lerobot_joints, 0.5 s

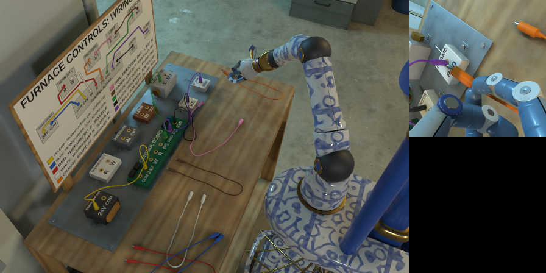R joints 53 47 0 92 -99 -34 -119, 556 -419 916, 74 -4 -67, -67 1 -74, 12, tips 0 28 101, 6 -1 142, -7 -2 141. Torso joints 537. Base. Camera 127 798 2071, 26 -58 -77, -91 -42 1
{"j1.pos": 53.1, "j2.pos": 46.6, "j3.pos": 0.5, "j4.pos": 91.5, "j5.pos": -99.4, "j6.pos": -34.3, "j7.pos": -118.6, "grip.pos": 8, "thumb_x.pos": 0.0, "thumb_y.pos": 28.1, "thumb_z.pos": 101.2, "index_x.pos": 6.5, "index_y.pos": -1.3, "index_z.pos": 141.5, "middle_x.pos": -6.7, "middle_y.pos": -1.8, "middle_z.pos": 141.4, "t1.pos": 537.2, "forward.pos": 0.0, "left.pos": 0.0, "turn_left.pos": 0.0}

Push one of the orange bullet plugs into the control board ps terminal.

{"j1.pos": 51.7, "j2.pos": 38.0, "j3.pos": 1.9, "j4.pos": 101.9, "j5.pos": -94.8, "j6.pos": -31.4, "j7.pos": -115.7, "grip.pos": 10, "thumb_x.pos": 0.0, "thumb_y.pos": 28.0, "thumb_z.pos": 101.6, "index_x.pos": -7.0, "index_y.pos": -2.2, "index_z.pos": 134.1, "middle_x.pos": 9.0, "middle_y.pos": -3.6, "middle_z.pos": 132.2, "t1.pos": 537.3, "forward.pos": 0.0, "left.pos": 0.0, "turn_left.pos": 0.0}
